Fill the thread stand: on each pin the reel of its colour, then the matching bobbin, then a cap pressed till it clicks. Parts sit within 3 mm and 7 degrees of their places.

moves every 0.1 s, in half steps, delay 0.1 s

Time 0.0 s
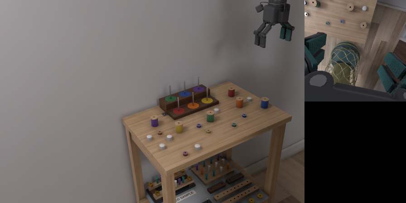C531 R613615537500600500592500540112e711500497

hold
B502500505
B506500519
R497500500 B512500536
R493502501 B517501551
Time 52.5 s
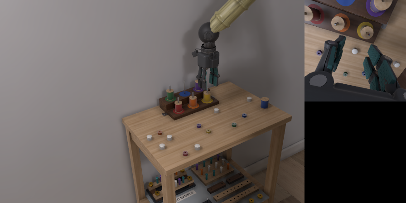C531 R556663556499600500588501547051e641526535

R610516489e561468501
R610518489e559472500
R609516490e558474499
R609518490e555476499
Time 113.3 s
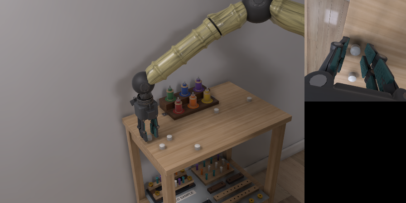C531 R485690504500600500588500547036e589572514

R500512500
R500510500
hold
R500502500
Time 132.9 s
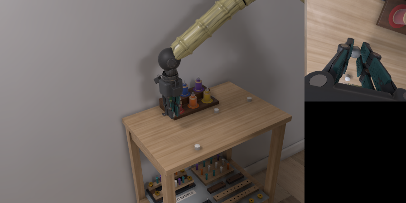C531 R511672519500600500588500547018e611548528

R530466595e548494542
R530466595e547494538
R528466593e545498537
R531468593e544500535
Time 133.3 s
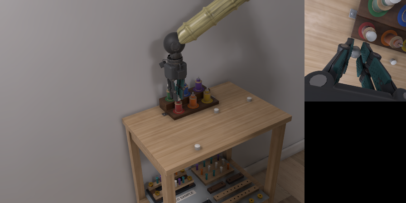C531 R518664540500600500588500547018e622547538

R530470595e542502534
R530474595e538506533
R530480592e535508530
R525494576e528512525
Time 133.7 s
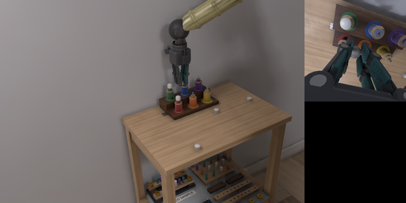C531 R525657563500600500588500547018e633548548

R517506557e517516520
R510516530
R503516508
R499510499
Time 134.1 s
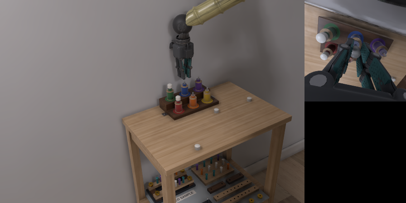C531 R528658573500600500588500547018e635550551

hold
hold
hold
R501502499
R500506497
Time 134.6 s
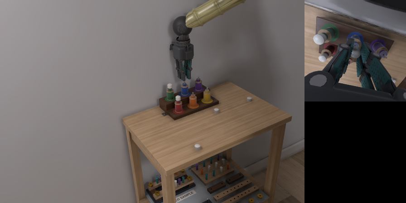C531 R528660573500600500588500547018e635551550

R499510499
R500514500
R500518500
R500522500
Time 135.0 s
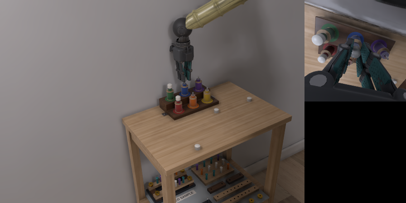C531 R528662573500600500588500547018e634552551

R500522500
R500522500
R500524500
R500530500
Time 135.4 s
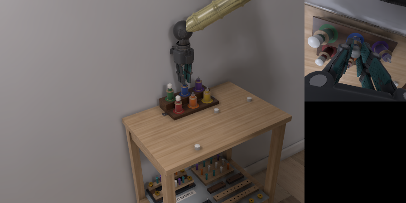C531 R528664573500600500588500547018e633553551

hold
hold
R500518500
R500508500
R500502500e504504504
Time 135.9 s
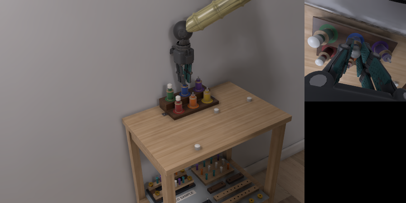C531 R528664573500600500588500547018e633553551

R500500500500500500518
hold
hold
R500498497
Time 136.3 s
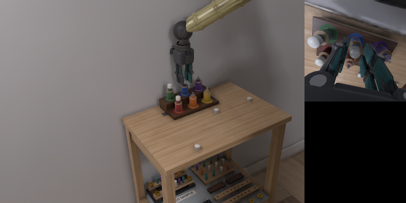C531 R528664573500600500588500547036e634553551

hold
hold
hold
R500484500
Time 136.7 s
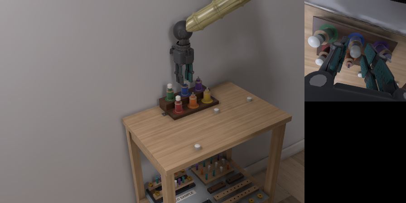C531 R528664573500600500588500547036e634553551

R500464497
R501442487
R501430470e516460484
R501446442e511458480
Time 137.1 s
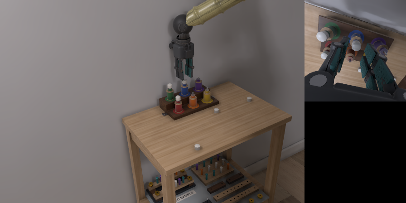C531 R528655571500600500588500547036e635549549

R503476415e503460475
R503506398e493466470
R504524394e484474470
R504534394e479480470
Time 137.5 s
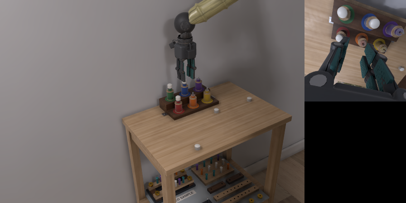C531 R529653550500600501588500547036e635539542

R504540394e473486470
R504542397
R503542395
R504542394e462492462
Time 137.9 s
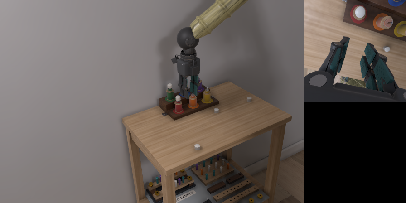C531 R530661530500600501588500547036e631536537

R504542394e462496462
R504542397
R504542397
R504544397
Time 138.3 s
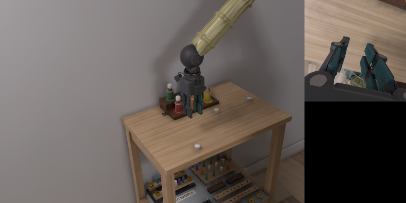C531 R531670507500600501588500547036e622534527

R503548401e451508450
R503552415e452516458
R504552434
R503540460
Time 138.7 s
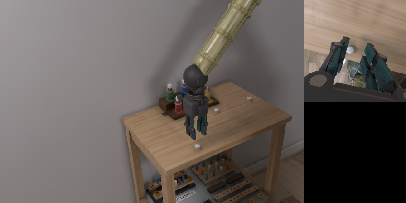C531 R532681488500600501588500547036e611535515

R500526483
R500512497
hold
hold
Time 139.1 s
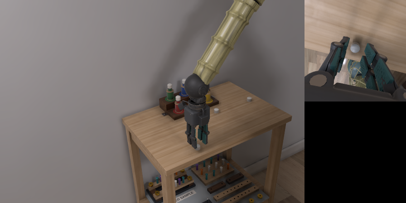C531 R532686484500600500588500547036e606537511

hold
R500502500
R500508500
R500510500
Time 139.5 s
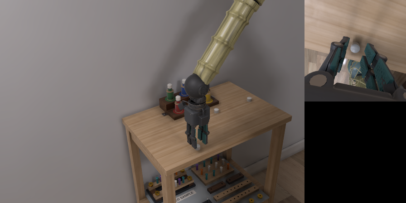C531 R532686484500600500588500547036e606538511

R499510501
R499510501
R500512500
R500512500
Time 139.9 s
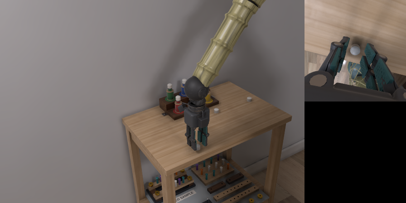C531 R532689484500600500588500547036e605539511

R500510500
R501510499
R501512499
R500508500
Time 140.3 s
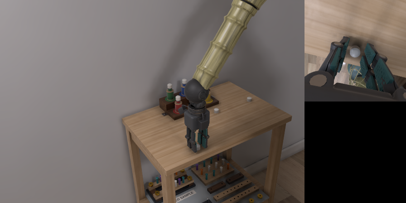C531 R532691484500600500588500547036e604540511

hold
R500500500
R501500499500500500472
hold
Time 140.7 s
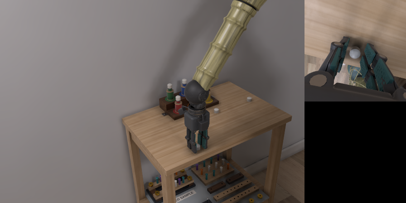C531 R532692484500600500588500547033e603541510

hold
R500500500
Re501504510
hold
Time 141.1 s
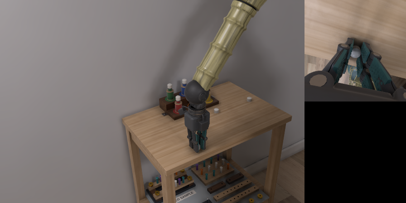C531 R532692484500600500588500547018e603541510

hold
hold
R500486503
R501470513
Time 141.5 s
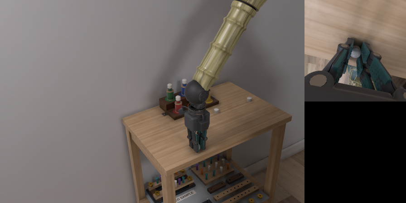C531 R532692484500600500588500547018e603541512

R503456542
R506452571
R506452591
R507458600e558498564
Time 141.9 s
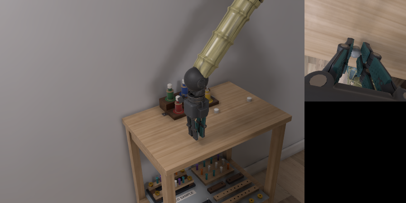C531 R533682495500600500588500547018e610537517

R506462602e557504565
R506464602
R506464602
R506466602
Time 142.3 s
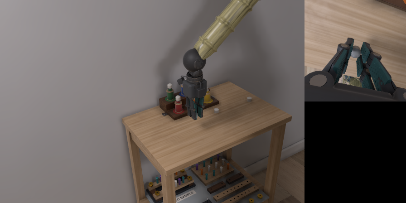C531 R534673520500600500588500547018e625537533

R507466603e547510547
R508466605
R508470605
R507476600
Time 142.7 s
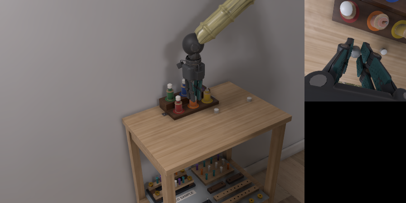C531 R536666540500600500588500547018e632539541

R504492586e524524533
R503506565
R501514538
R500516511
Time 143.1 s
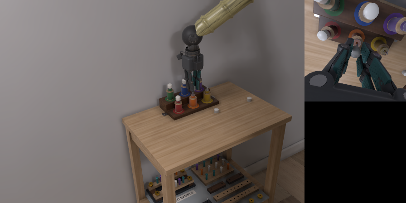C531 R537666557500600500588500547018e638543548

hold
R499504496
hold
R500500500
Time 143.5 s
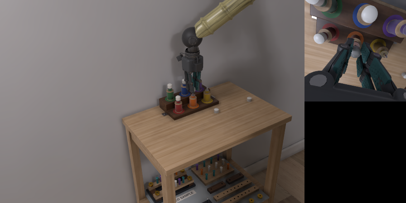C531 R537668557500600500588500547018e637545548

hold
R500502500
R499506499
R499510499
R500514500
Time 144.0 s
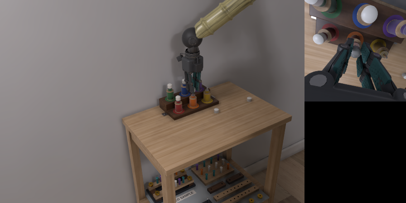C531 R537668557500600500588500547018e637545548

R501518499
R501522499
R500524500
R500522500
